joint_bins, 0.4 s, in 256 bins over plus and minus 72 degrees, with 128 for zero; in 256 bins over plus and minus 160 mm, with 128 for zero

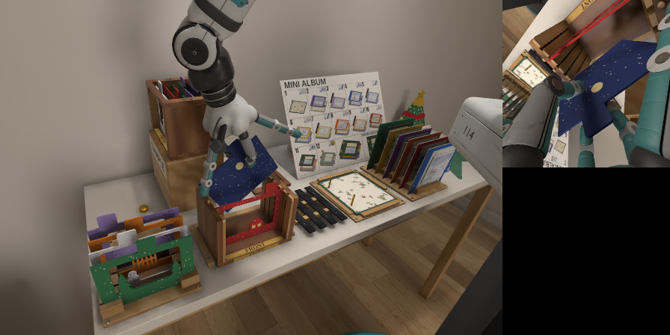R joints 8 40 104 -22 53 58, 512 -142 183, -28 -26 -92, 63 -77 2, 18, tips 0 -16 146, 113 -37 129, 10 14 147, -10 14 146, -113 -37 129. Torso joints 785. Camera 422 385 486, 12 -85 -52, -98 -17 5

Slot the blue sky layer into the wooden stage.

124 138 110 127 154 129 29 128 128 128 128 128 128 128 128 128 128 128 128 128 128 128 128
